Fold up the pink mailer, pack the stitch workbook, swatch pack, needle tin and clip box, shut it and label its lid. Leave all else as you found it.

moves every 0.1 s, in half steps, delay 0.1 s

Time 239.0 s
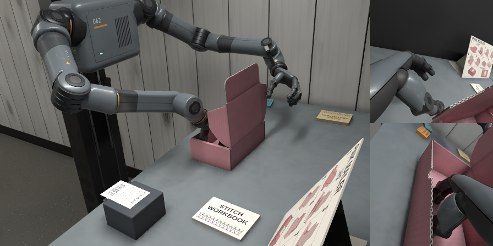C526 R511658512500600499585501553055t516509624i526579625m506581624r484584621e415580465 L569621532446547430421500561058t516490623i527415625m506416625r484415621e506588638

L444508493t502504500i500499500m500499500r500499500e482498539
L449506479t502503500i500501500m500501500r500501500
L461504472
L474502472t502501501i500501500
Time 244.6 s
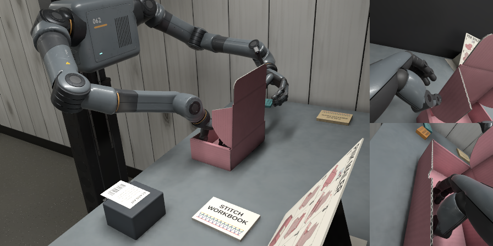C526 R511658512500600499585501553055t516509624i527579625m506582624r484584621e415580465 L563620531446547430421500561033t517479623i526429624m506429624r485430621e506587641

Lr500498500
Lt500500501
hold
Lt500501500i500498500m500498500r500499500
R495524497t500501500i500504500m500502500 L504502501502500497500t500507500i501493500m500493500r499493500
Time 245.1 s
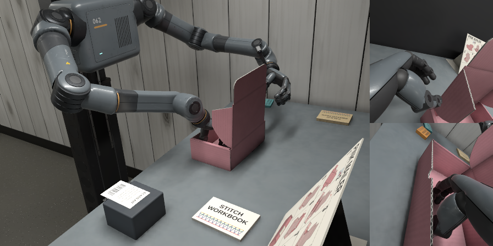C526 R511658512500600499585501553055t516509624i527579625m506582624r484584621e415580465 L564620532446547430421500561035t517479624i526428624m506428624r485427621e506587641

R495512497t501500500i500505500m500503500r500501500 L505502503506500495500t500512500i501488501m500487501r499488500
R495488497t500498500i501506500m500504500r500502500 L505498511512500486500t500512500i501488500m500488500r499488500
R497458498r500503500 L502492518518500478500
R500428500 L497488525523500474500i500497500
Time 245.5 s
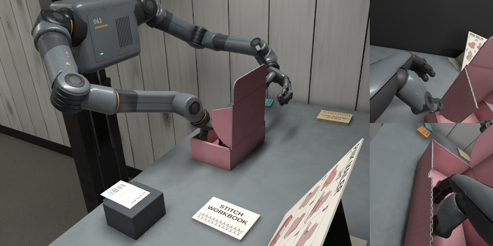C526 R510656512499600500585501553059t517509624i527585625m506585624r484585621e413578464 L565621534450555433421502561058t517490624i527416625m506415625r484415621e506583645

R498418503r500501500 L496488527524498473500
R493420500t500499500 L499490526522498472500
R487428494501502498500 L500494524521500471500
R472440485502504497500 L501500520520500468500
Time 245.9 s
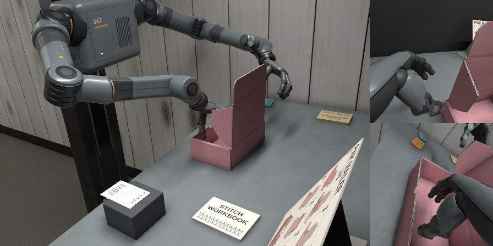C526 R509639512500600500585500553062t517508624i527586625m506586624r484586621e410571459 L565619540464575444421508561062t517492623i527414625m506414624r484414621e507575652

R447454475503508495500e435470471 L500504517517498465500
R430468461503510495500e417466471 L497506515511498466500
R425480447505506496500 L495510514508498464500
R430490436 L499514512508500461500
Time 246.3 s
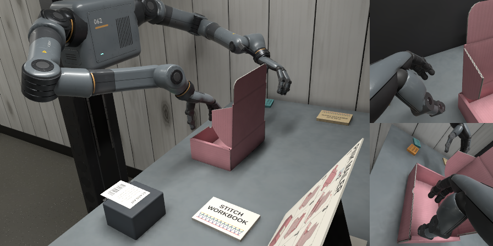C526 R497629505504600502588495548062t517507624i527586625m506586624r484586621e393563453 L566620545486587453424521562062t517492623i527414625m506414624r484414621e503575657

R437496426500498500500 L501516513508500464500
R446494420500496500500 L501516513508498464500
R455492415500494503500 L501518513509498462500
R463488413 L501516513508498464500
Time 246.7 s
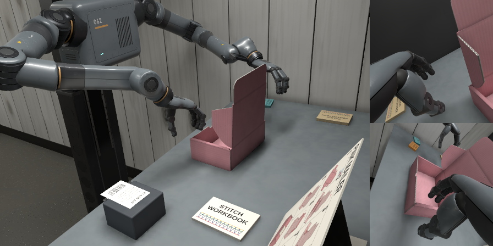C526 R484627489505600503587494549062t517507624i527586625m506586624r484586621e379552452 L567623547511590458432538563062t517492623i527414625m506414624r484414621e495586658

R473484413500496500500 L501516513507498466500
R485486431500496500500 L500514507506500475500
R492492453 L499510504503500485500
R494498477499498502500 L502504504500500493500
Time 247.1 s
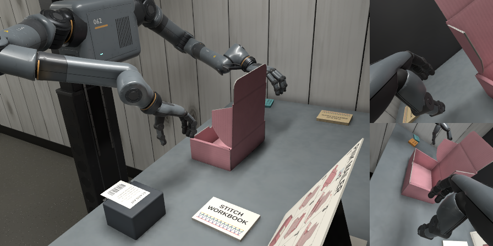C526 R479624473505600503585494552062t517507624i527586625m506586624r484586621e374546452 L567626550531587463441549565062t517492623i527414625m506414624r484414621e487594657

L502502501
L500500500
R500500500
hold
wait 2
